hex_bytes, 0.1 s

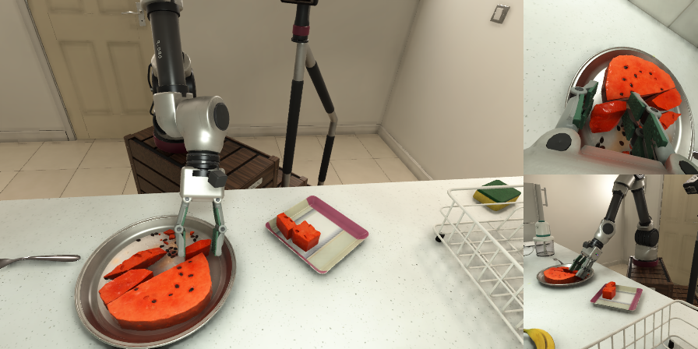R -97 456 381, 1 76 -65, -97 -16 -19, 53. Camera 1412, 3 60 80, 100 -5 0

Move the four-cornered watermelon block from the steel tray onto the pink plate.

800800800800800800AAB
